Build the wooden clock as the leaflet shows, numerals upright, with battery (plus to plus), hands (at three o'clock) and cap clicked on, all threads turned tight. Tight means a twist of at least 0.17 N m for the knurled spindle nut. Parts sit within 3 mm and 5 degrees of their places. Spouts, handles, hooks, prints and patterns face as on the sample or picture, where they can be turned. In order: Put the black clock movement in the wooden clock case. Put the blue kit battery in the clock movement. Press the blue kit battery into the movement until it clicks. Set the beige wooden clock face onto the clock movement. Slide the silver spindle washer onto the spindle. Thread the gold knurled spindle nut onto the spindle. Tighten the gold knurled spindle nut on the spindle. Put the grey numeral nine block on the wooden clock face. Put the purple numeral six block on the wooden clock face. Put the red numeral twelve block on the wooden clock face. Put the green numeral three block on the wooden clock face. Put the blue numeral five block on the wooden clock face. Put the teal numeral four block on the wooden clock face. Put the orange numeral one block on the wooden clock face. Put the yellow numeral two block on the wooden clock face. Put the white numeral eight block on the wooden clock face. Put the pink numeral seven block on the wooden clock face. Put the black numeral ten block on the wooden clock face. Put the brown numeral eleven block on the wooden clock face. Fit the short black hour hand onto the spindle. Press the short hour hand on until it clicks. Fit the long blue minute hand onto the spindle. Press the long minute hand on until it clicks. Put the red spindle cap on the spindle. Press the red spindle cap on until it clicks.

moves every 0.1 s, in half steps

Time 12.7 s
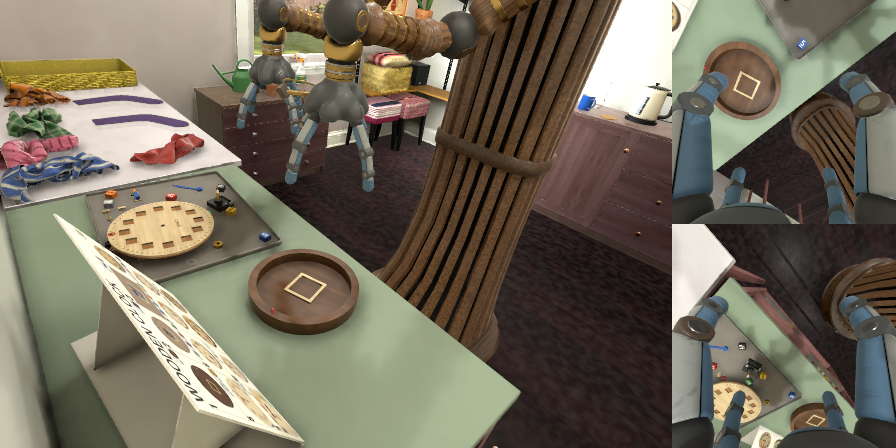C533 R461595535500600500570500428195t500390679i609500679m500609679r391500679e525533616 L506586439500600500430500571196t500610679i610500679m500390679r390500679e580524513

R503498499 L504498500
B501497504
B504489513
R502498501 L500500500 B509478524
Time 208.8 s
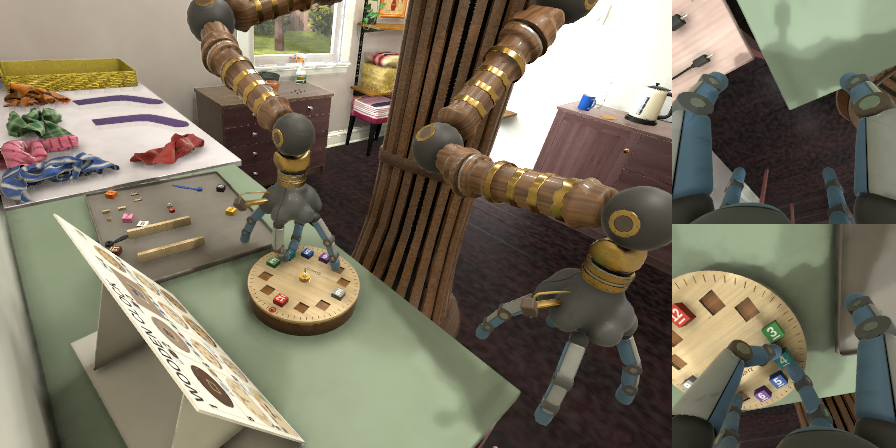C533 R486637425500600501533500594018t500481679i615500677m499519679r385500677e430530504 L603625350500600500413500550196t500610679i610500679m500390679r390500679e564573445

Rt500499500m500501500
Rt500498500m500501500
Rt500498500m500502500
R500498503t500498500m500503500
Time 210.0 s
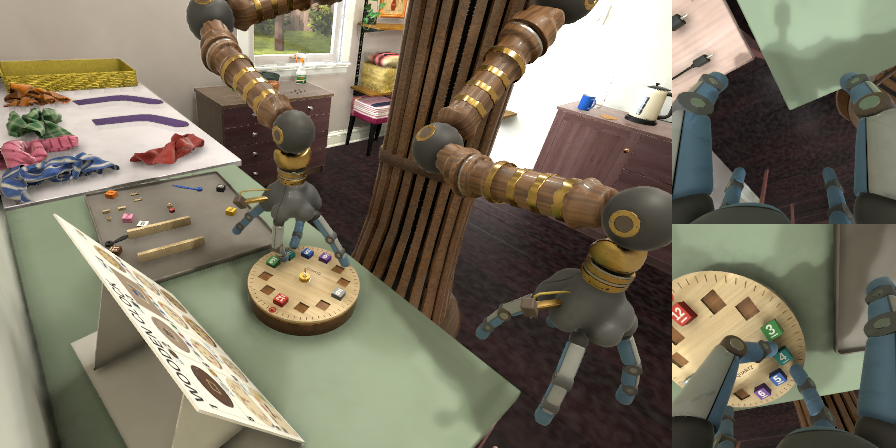C533 R486635425500600500533500594034t500473679i638500664m500527679r362500664e429529504 L603626349500600500413500550196t500610679i610500679m500390679r390500679e564573445

R479480511500508500500t500497500i508500493r491500493
R457478522500516500500t500499500i505500495
R426484536500526500500t500501500i502500498e469486559
R403494549500534500500i503500497r498500498e465488577
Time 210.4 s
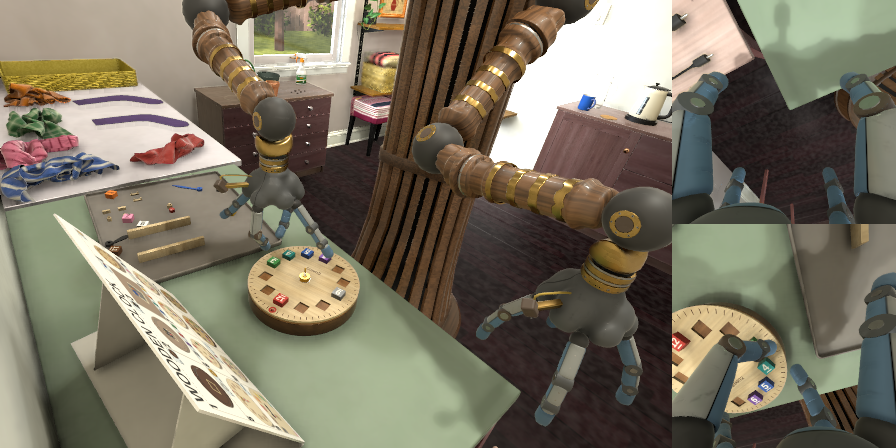C533 R473632431500600500547500588035t500472679i641500662m500527679r355500659e424526513 L603626349500600500413500550196t500610679i610500679m500390679r390500679e564573445

R389500555500538500500i503500497e467494591
R385500557500540500500i503500497r499500499e472496595
R383498559500542500500i503500497e478496590
R383498559502542501500i507500494e483494583
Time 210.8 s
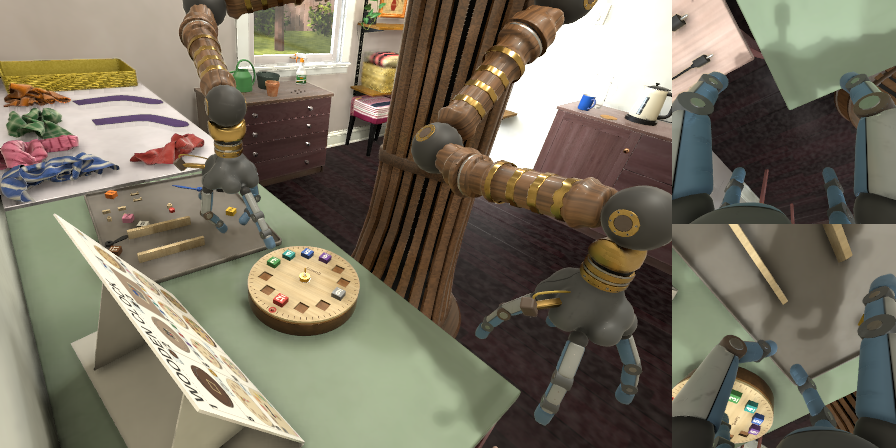C533 R447632444501600500572500569034t500473679i639500664m500527679r354500657e418525535 L603625350500600500413500550196t500610679i610500679m500390679r390500679e564573445

R385498557502540501500i507500494e488494577
R386498555500540503500i508500493e493496568
R385498557500540503500i503500497e496498563
R385498557500540500500e499496557
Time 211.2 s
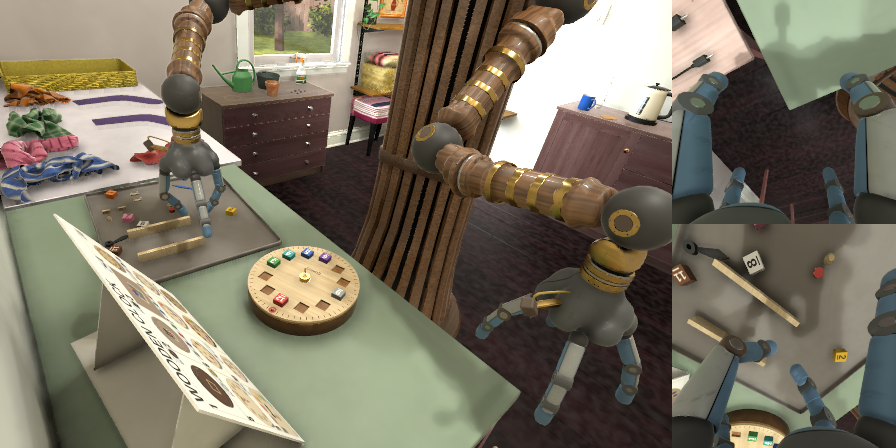C533 R420632457500600500590500543034t500473679i646500658m500527679r354500657e416523552 L603625350500600500413500550196t500610679i610500679m500390679r390500679e564573444

R386498555500542500500
R385498557502540501500
R385498557502540501500
R386498555500542503500e503502525
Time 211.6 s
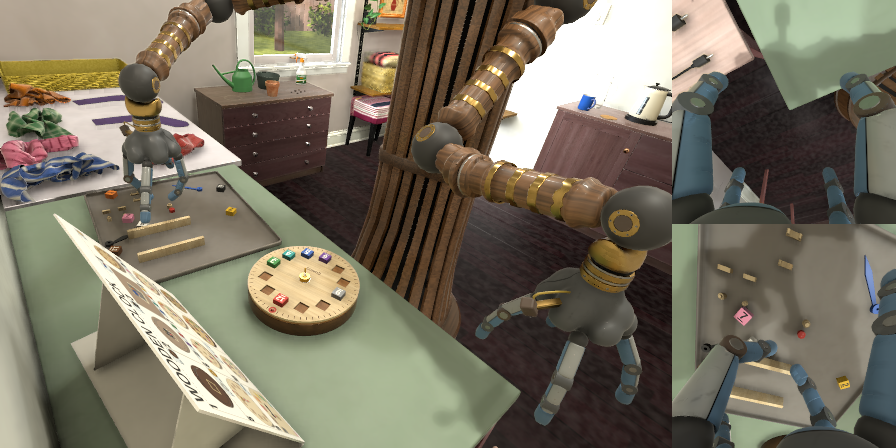C533 R394632469501600500599499512034t500473679i646500657m500527679r354500657e416524563 L603625350500600500413500550196t500610679i610500679m500390679r390500679e564573444

R385502557500540503500e502500514
R385504557500540503500e502506504
R386508555500540503500e504514495
R390512554500538503500e502516484
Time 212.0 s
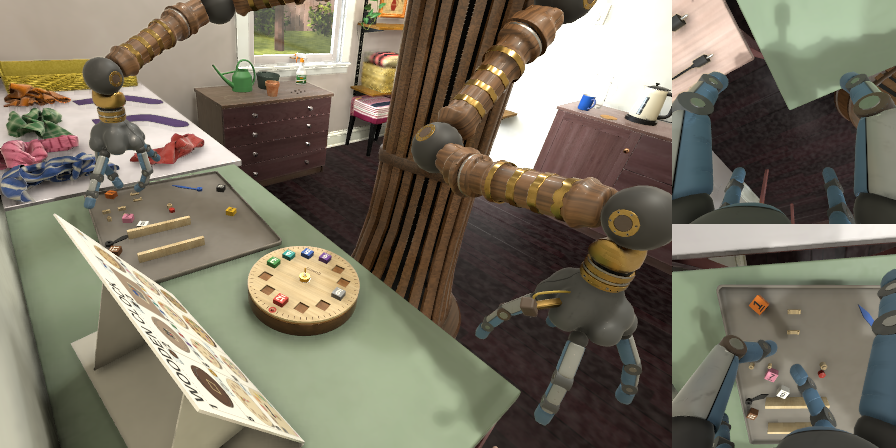C533 R367634482501600500598499481034t500473679i646500657m500527679r354500657e417525566 L603625350500600500413500550196t500610679i610500679m500390679r390500679e564573444

R405512547500534503500e501514476
R426508536500526503500e502514474
R457504522500516503500e500512474
R481502511500508503500e501506483
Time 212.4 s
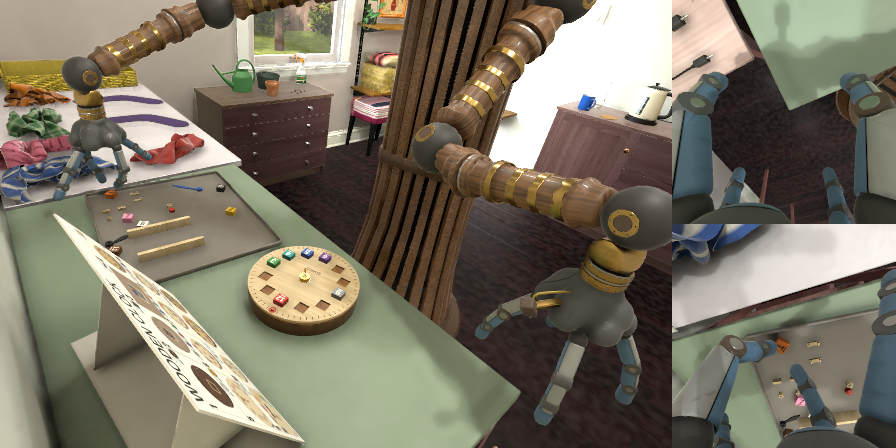C533 R353637489501600500593499463034t500473679i646500657m500527679r354500657e417527563 L603625350500600500413500550196t500610679i610500679m500390679r390500679e564573444

hold
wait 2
R503496500
hold
hold
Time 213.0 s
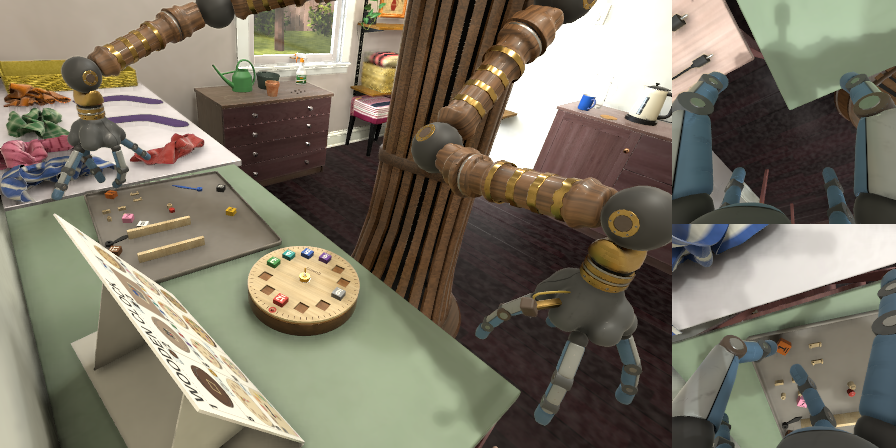C533 R352636489500600500593500463034t500473679i646500657m500527679r354500657e417527563 L603625350500600500413500550196t500610679i610500679m500390679r390500679e564573444

R503496500
hold
R504496498
hold
R504496501
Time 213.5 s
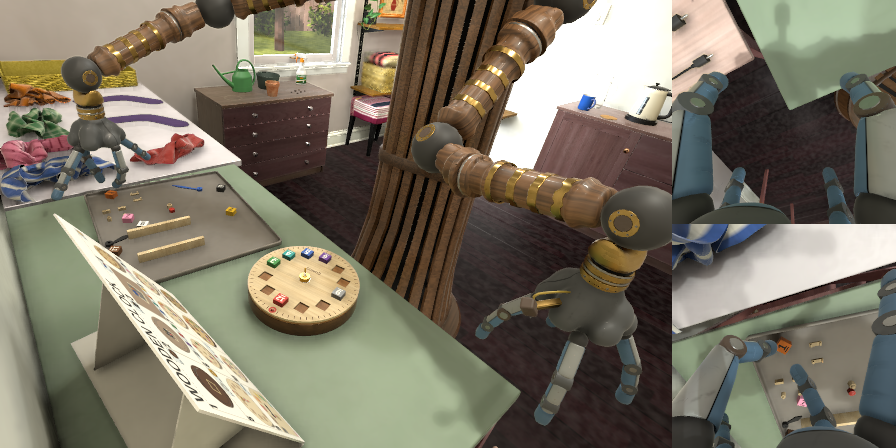C533 R353636489500600500593500463034t500473679i646500657m500527679r354500657e417527562 L603625350500600500413500550196t500610679i610500679m500390679r390500679e564573444

R503496502
hold
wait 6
R503502500
R504508501500498500500
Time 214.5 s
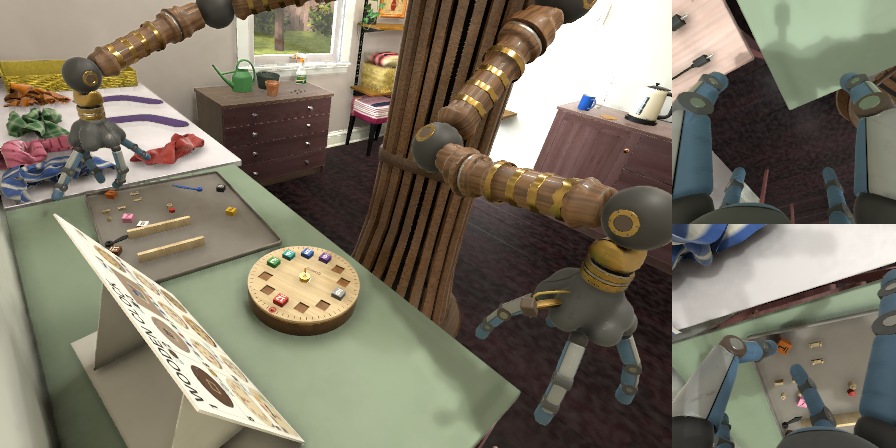C533 R353637489500600500593500463034t500473679i646500657m500527679r354500657e417527562 L603625350500600500413500550196t500610679i610500679m500390679r390500679e564573444

R504516501
R503524500
R504526501
R503522502
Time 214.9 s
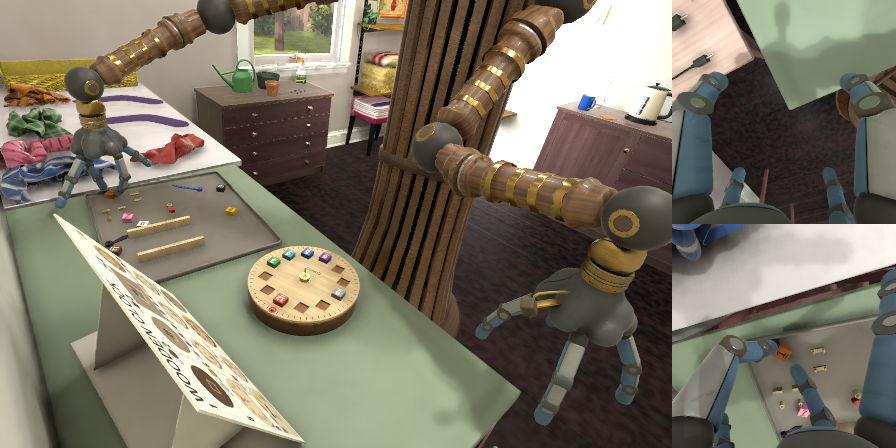C533 R353643489500600500593500464034t500473679i646500657m500527679r354500657e418531560 L603625350500600500413500550196t500610679i610500679m500390679r390500679e564573444

R502514501
R503510502
R503504502t500499500
hold
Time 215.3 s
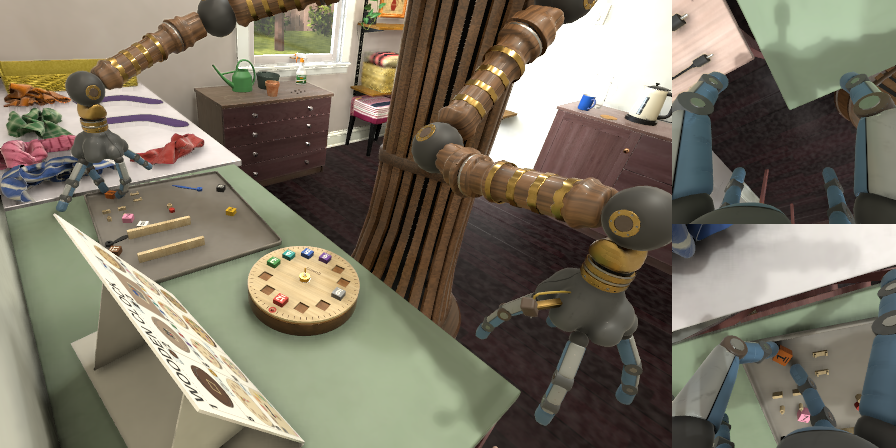C533 R353645489500600500593500464032t500475678i646500657m500527679r354500657e419533559 L603625350500600500413500550196t500610679i610500679m500390679r390500679e564573444

Rt500497501
hold
Rt500500501m500497500
Rt500503501m500495500
Rm500494500
Rt500504501m500494500
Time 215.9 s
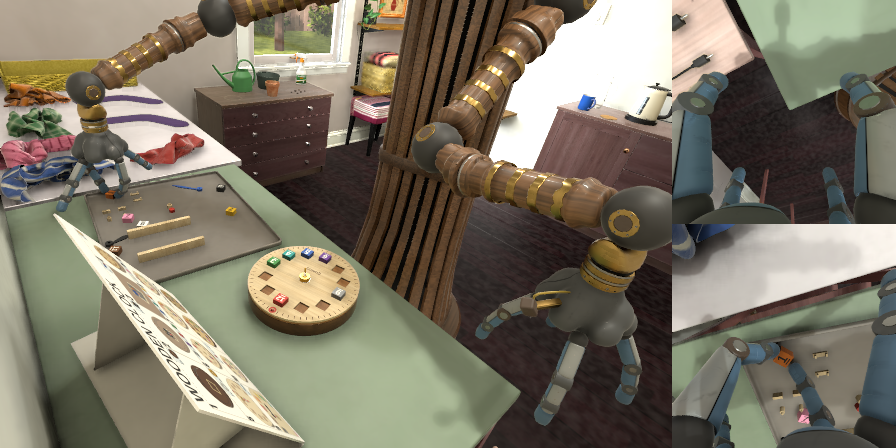C533 R353645489500600500593500464025t500478678i646500657m500523679r354500657e419533560 L603625350500600500413500550196t500610679i610500679m500390679r390500679e564573444

Rt500504500m500494499
Rt500505500m500494499
Rt500502498i499500501m500495497r501500501
Rt500505497i495500504m501491495r505500504
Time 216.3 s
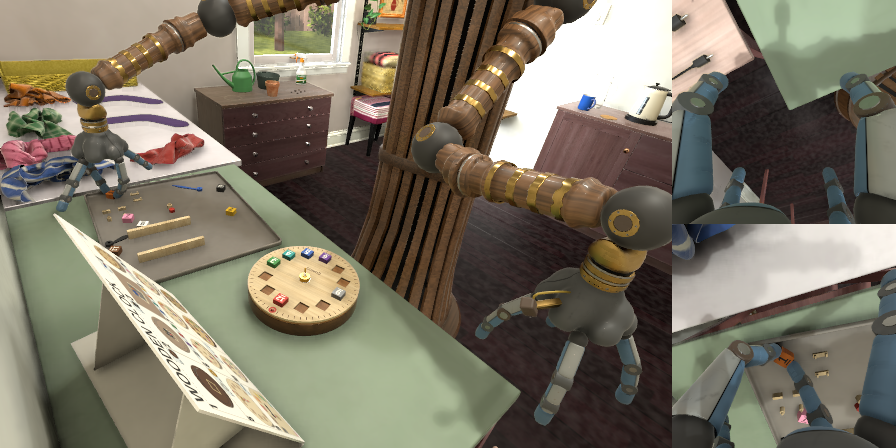C533 R353645489500600500593500464020t500481680i646500657m499520680r354500657e419533560 L603625350500600500413500550196t500610679i610500679m500390679r390500679e564573444

Rt500508495i493500506m501487493r507500506
Ri492500506m501489494r508500506
Ri492500506m501489494r508500506
Ri492500506r508500506
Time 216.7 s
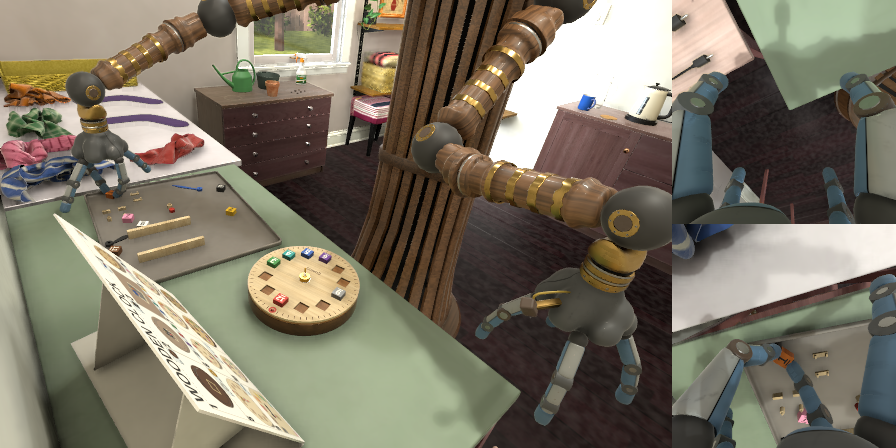C533 R353645489500600500593500464018t500481679i637500664m499519678r363500664e419533560 L603625350500600500413500550196t500610679i610500679m500390679r390500679e564573444

Ri492500505r508500505
Ri492500505r508500505
Ri492500505r508500505
Ri492500505r508500505
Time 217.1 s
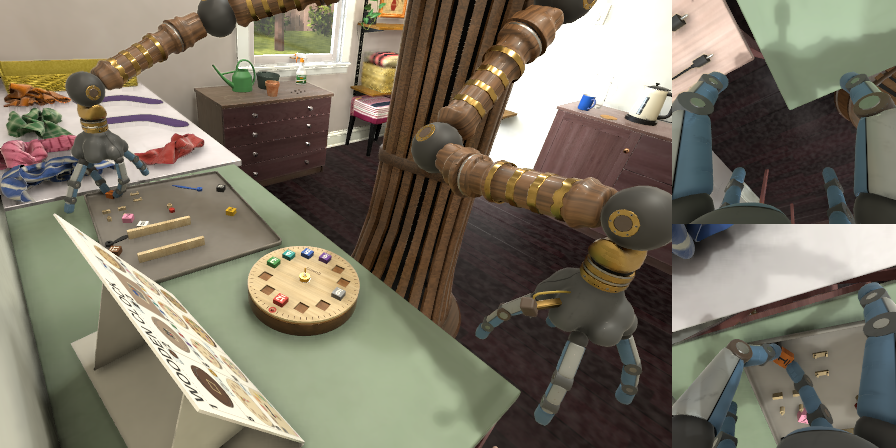C533 R353645489500600500593500464018t500481679i628500671m499519678r372500671e419533560 L603625350500600500413500550196t500610679i610500679m500390679r390500679e564573444

R503492500i491500505r509500505
R506484499500498500500i491500504m501489495r508500504
R516466492500496500500
R529448482500492500500i496500502r505500502e491470508
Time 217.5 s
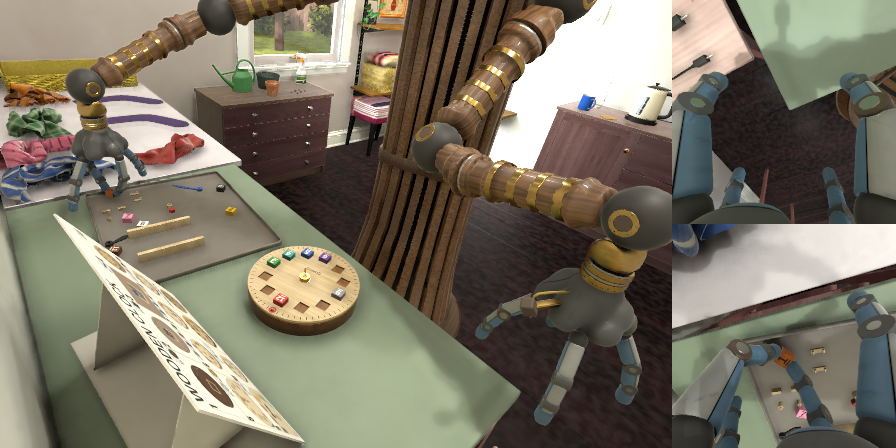C533 R354642488500600500594500466018t500481679i617500676m499519679r382500676e418531561 L603625350500600500413500550196t500610679i610500679m500390679r390500679e564573444

R554438463500486500500e488462509
R577438446500480500500e490466503
R594454434500476500500e493480489
R603470426500472497500e494488472
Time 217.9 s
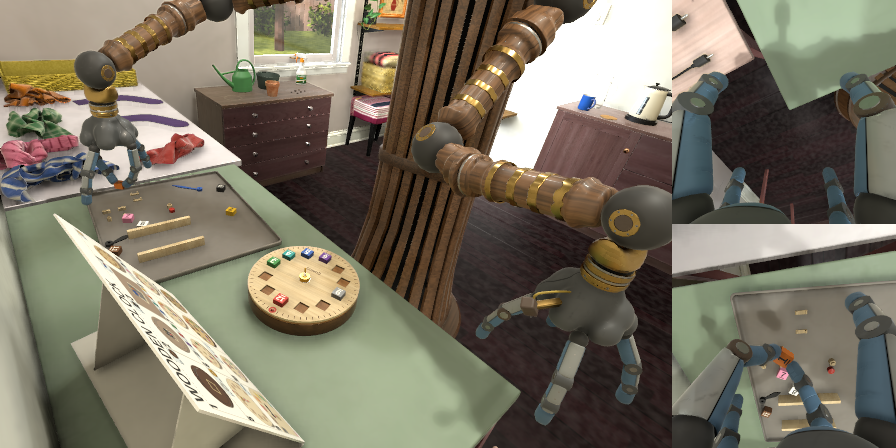C533 R369629477499600500598501479018t500481679i616500677m499519679r385500677e416523564 L603625350500600500413500550196t500610679i610500679m500390679r390500679e564573444

R607488424500470497500e495498458
R606494423501472498500e498502450
R607498424500472500500e499504443
R607498424498470499500e501508440
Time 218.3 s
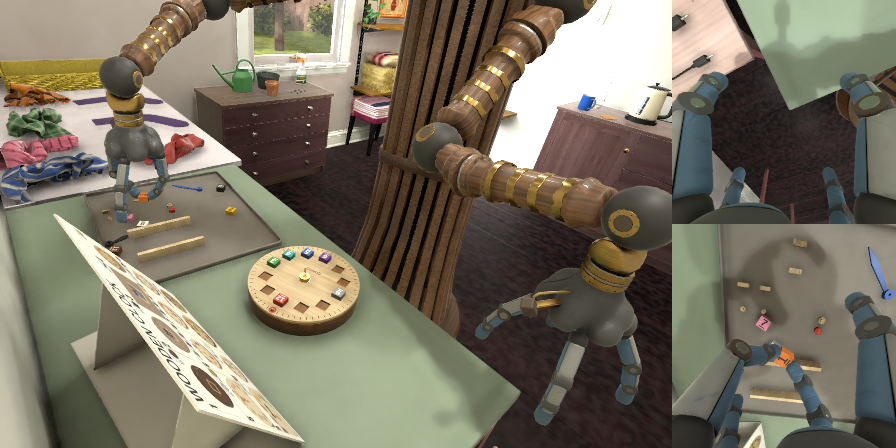C533 R393628460499600500600501502018t500481679i616500677m499519679r385500677e415522555 L603625350500600500413500550196t500610679i610500679m500390679r390500679e564573444

R607498424500470497500e503508434
R607498424500472497500e505508428
R607498424500472500500e509508423
R606496426500472500500e513508419
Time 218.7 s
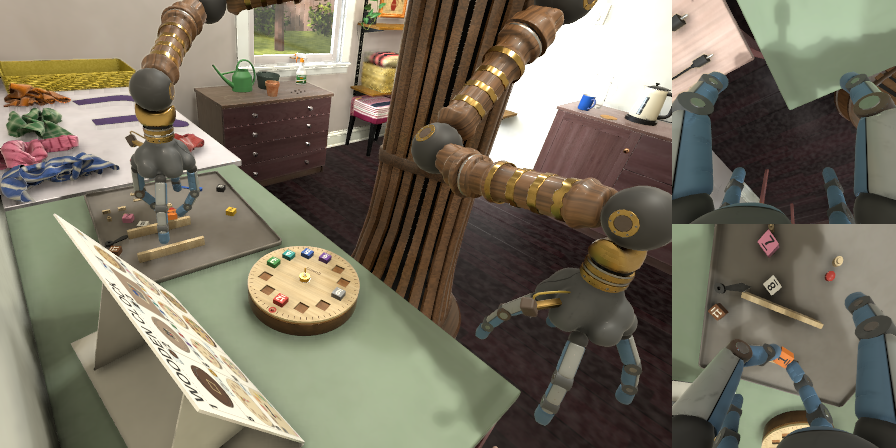C533 R416628442500600500597500524018t500481679i616500677m499519679r385500677e416523541 L603625350500600500413500550196t500610679i610500679m500390679r390500679e564573444

R606498426498472499500e517512417
R607498424498472499500e520510412
R607498424498472499500e526508408
R606498426500472500500e533510406
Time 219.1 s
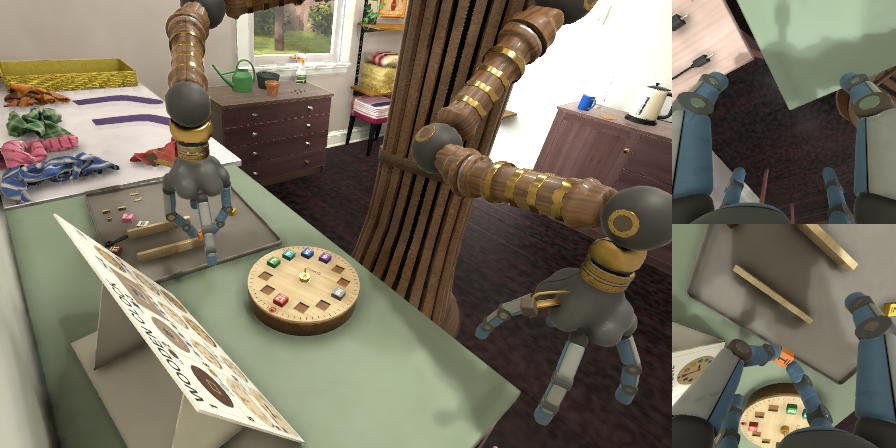C533 R440628425500600500589500545018t500481679i616500677m499519679r385500677e420524522 L603625350500600500413500550196t500610679i610500679m500390679r390500679e564573445

R606500426500472500500e539512404
R606502426498472499500e544512405
R605504424497472500500e551510403
R601508429497472500500e555510406
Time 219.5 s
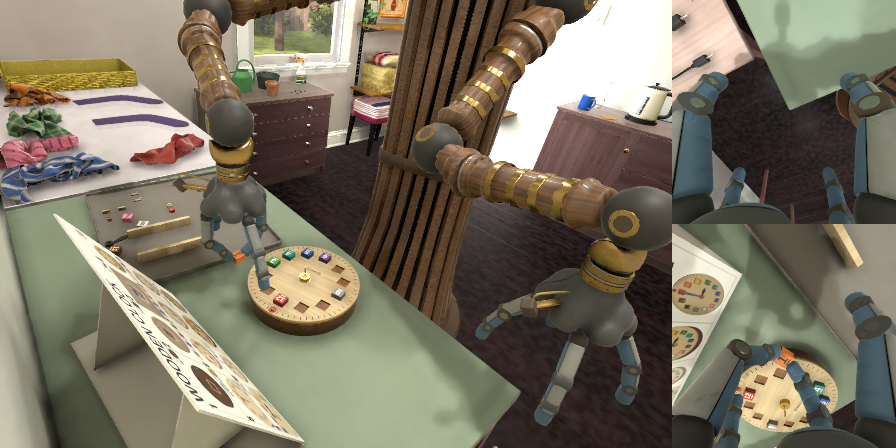C533 R463629408500600500577500564018t500481679i616500677m499519679r385500677e430525501 L603626350500600500413500550196t500610679i610500679m500390679r390500679e564573445

R588508439500476500500
R570506453500482500500
R542502472497488500500
R520500488
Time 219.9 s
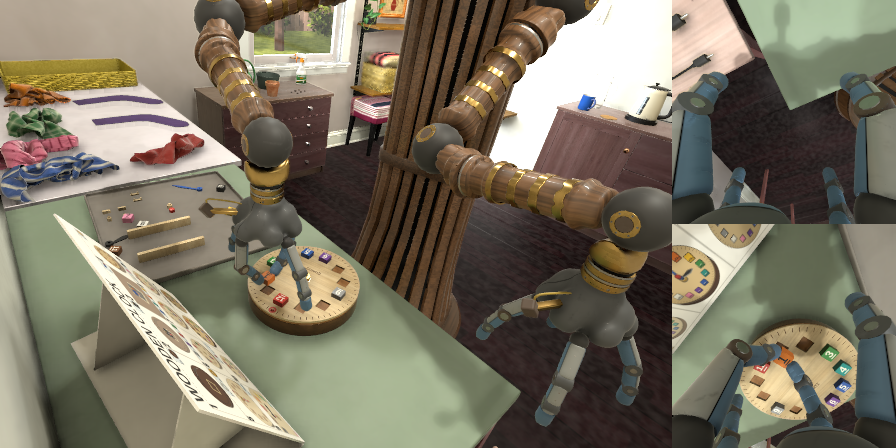C533 R478631397500600501567500574018t500481679i616500677m499519679r385500677e439527487 L603626349500600500413500550196t500610679i610500679m500390679r390500679e564573445

hold
R502498501
hold
hold
hold
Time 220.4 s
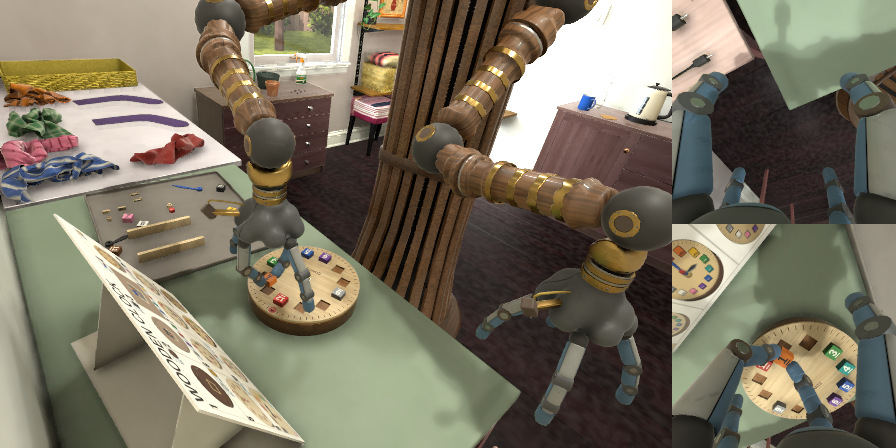C533 R479631396500600500567500574018t500481679i616500677m499519679r385500677e440528487 L603626349500600500413500550196t500610679i610500679m500390679r390500679e564573445

hold
R499498504
R499500504t500509495m501490495
hold
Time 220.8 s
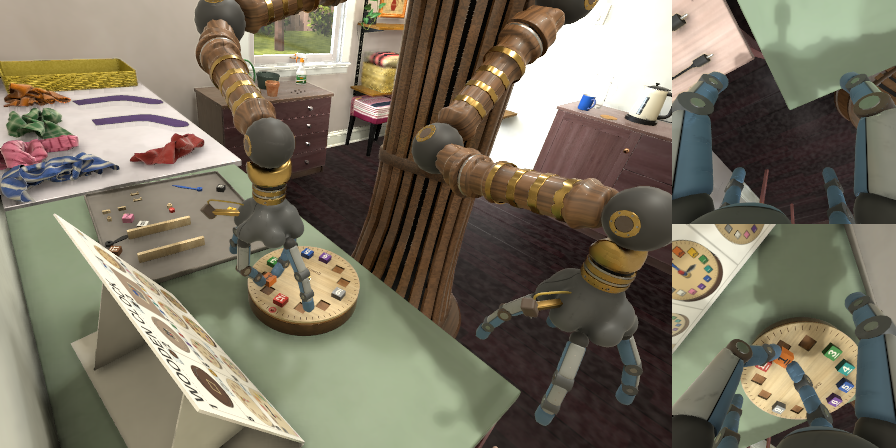C533 R479631396500600500567500574018t500481678i616500677m499519679r385500677e439528487 L603626350500600500413500550196t500610679i610500679m500390679r390500679e564573445

hold
hold
hold
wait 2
R500500500500496500500
